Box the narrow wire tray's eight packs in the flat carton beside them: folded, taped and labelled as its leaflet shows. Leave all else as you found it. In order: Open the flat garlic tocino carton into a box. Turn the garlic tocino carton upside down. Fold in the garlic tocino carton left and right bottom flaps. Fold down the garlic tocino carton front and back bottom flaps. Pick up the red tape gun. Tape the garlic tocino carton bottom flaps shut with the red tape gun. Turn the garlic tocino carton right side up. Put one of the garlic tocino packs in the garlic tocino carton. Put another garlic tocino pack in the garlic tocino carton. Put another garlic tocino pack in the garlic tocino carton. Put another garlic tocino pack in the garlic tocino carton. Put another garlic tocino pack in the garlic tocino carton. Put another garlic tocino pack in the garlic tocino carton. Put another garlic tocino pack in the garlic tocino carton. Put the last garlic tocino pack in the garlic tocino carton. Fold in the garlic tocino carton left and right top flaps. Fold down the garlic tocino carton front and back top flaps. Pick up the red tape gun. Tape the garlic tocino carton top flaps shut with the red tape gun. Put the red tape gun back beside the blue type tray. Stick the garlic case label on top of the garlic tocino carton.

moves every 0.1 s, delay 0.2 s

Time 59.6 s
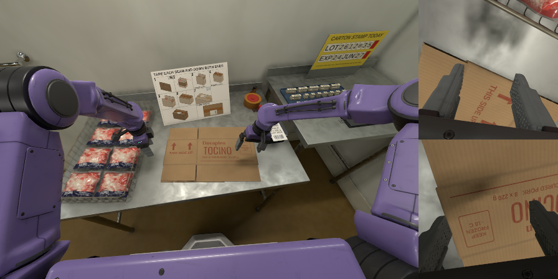C554 R544658352481598497402481498094e592547302 L430661352506600496479505598057e431540299 E496554

L506529506503508500500
R501507503 L502509502
hold
hold
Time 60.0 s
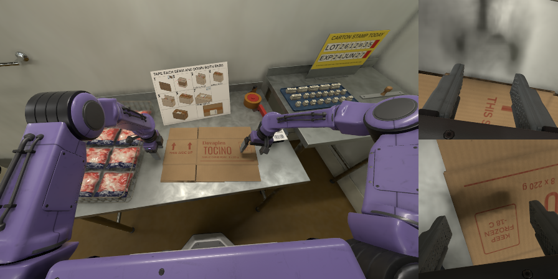C554 R550672357479598499402479499094e594561305 L434676356505600500499500600057e433555304 E496554

hold
Le495500500
Le484501499
Le475502498
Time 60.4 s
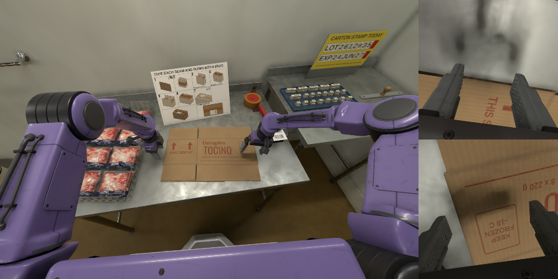C554 R550672358479598500402479499094e594561306 L434676357505600500499500600057e432555305 E496554

Le468505497
Le466507496
Le465510495
Le465513494
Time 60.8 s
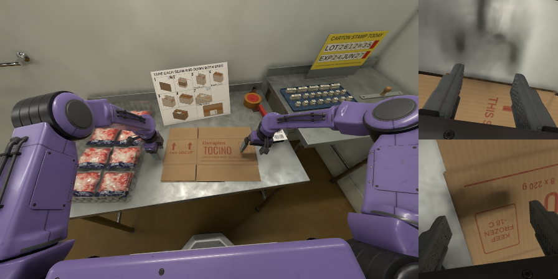C554 R550672358479598500402479499094e594561306 L434676357505600500499500600057e426556304 E496554

Le465516493
R500500500 Le466518492
L500500500e466521490
Le470522490
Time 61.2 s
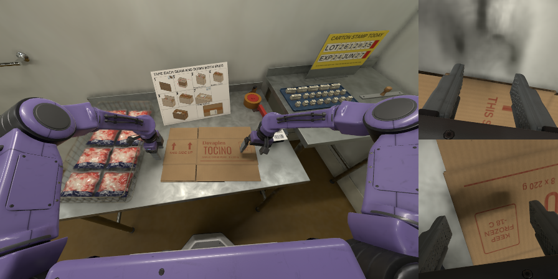C554 R550672358479598500402479499094e594561306 L434676357505600500499500600057e415560302 E496554

L499500501
hold
hold
hold
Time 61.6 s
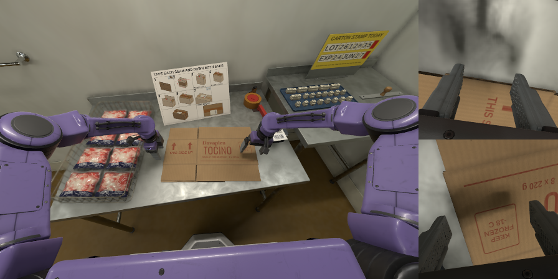C554 R550672358479598500402479499094e594561306 L434676357505600500499500600057e405567299 E496554

hold
hold
R497514500 L501511499e499510500
R496526500 L502521498e503517503
R495531499 L503525498
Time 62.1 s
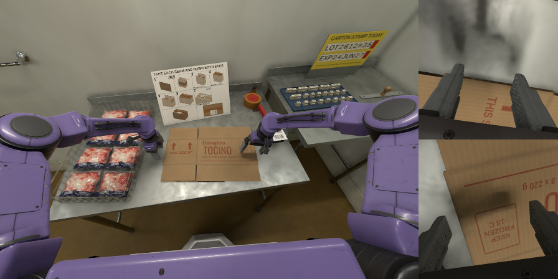C554 R550672358479598500402479499094e594561306 L434676357505600500499500600057e404567299 E496554

R497524500 L503521500
hold
L501505499
hold
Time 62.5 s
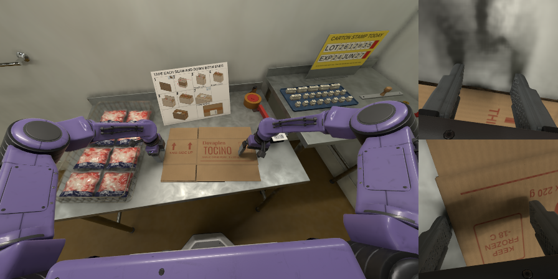C554 R549680358480598499402480499094e592567308 L435683356505600500499500600057e406572300 E496554

hold
R499498500 L503502499
R498493500 L504501499
R493492500
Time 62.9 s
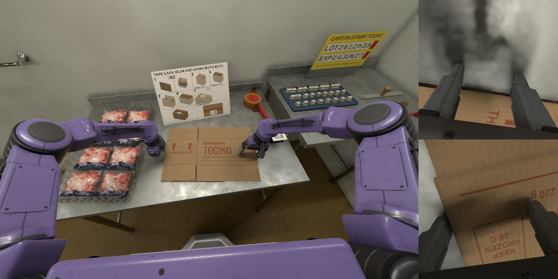C554 R549681358480598500402480499094e591567309 L435683357505600500499500600057e406573300 E496554

R489493500 L504501499
R487496499
R486495500
R486491500
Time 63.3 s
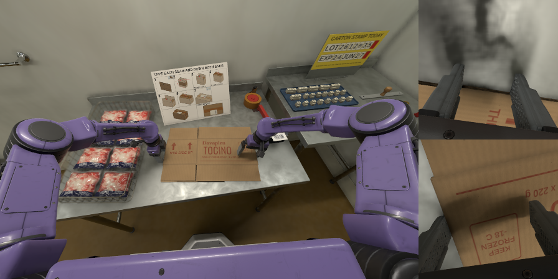C554 R548679358480598500402480499094e591565308 L435683357504600500499500600057e406572300 E496554

R486485500
R488481500
R489478500
R489474500e508488494 L508500500
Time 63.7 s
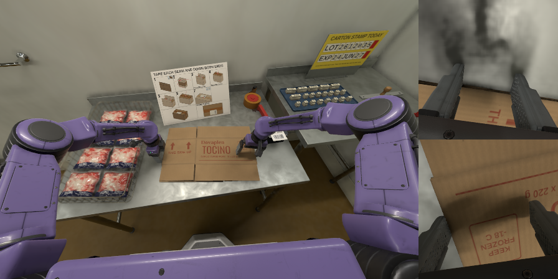C554 R546678358482598500402482499094e588563309 L434683357503600500499500600057e406572300 E496554

R489473500
R490479500
hold
hold
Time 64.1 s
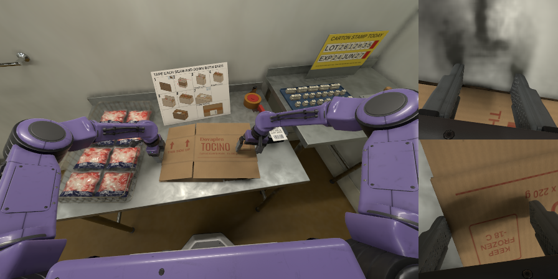C554 R545669358482598500402482499094e590558308 L434684357503600500499500600057e406572300 E496554

hold
hold
R490485499
R484470499
R476457500 L507500500500500497500
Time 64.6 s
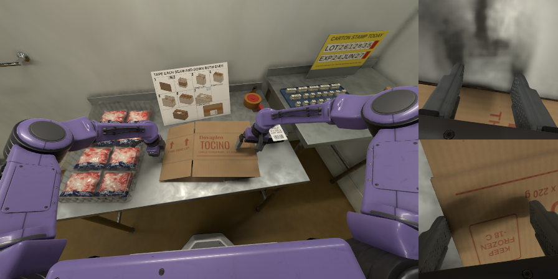C554 R544666358482598500402482499094e590557307 L434684357503600500499500600057e407572300 E496554

R469454499 L507500499500500495500
R462455500 L506499499500500492500
R456458499500500500500e479478500 L506498499500500489500
R449465500500500496500e466480504 L507496500500500485500
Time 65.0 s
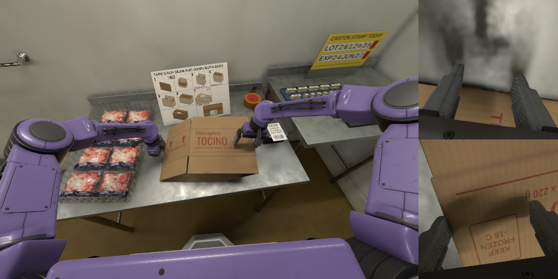C554 R539655358481598500402481499094e589550305 L435684357504600500499500600057e406573300 E496554

R445472499500500493500 L507492500500500482500
R444481499500499489500 L505485500500500481500
R446489499500499488500 L502478500500500480500
R453495499500499489500 L494473500500500479500
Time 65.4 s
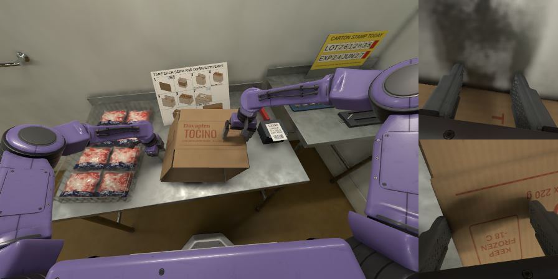C554 R524643358486599500401486500094e579542306 L436683357517599500499500600057e401575297 E496554

R459500498500500492500 L486469501501500476500
R461502499 L474467501501500476500
R460505499500500498500e467512504 L465467500501500476500
R455510499e466518505 L457464500500500477500
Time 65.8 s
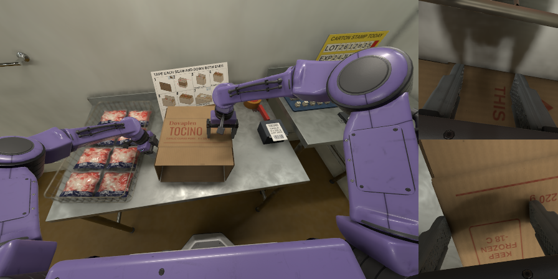C554 R509640358498600500400498499094e561540308 L435675357539592500499500600057e392577291 E496554

R451515499e462523505 L453462500500500476500
R449522499e458528504 L452460501499500476500
R452528499e457533503 L454462501499500477500
R458533499 L461470501499500479500
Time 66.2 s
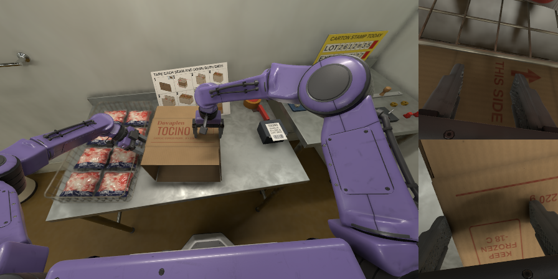C554 R494640358498600501400498499094e550544310 L422663357562579501499500600057e383581283 E496554

R467534499 L469479502500500481500
R481529499 L482488502500501487500
R493514501
R511491501 L499498500
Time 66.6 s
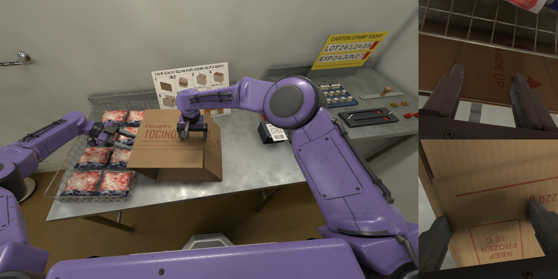C554 R479647358498600500400498500094e538554310 L409652357579561501499500600057e383585282 E496554

R528471500
R543455500 L500500499
R552448500e547453494
R558449500e552456491
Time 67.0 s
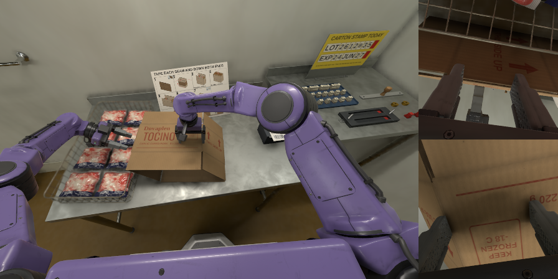C554 R478649357499600500400499499094e537553309 L406651356583556501499500600057e385587282 E496554

R562455499499501501484e557463489 L501500499498498500500
R566473495495506509500e571477490 L508497498488492497500
R570490490490512518482e588494490 L514495496477485495503
R570506487487516527500e601514488 L521492495468480492500
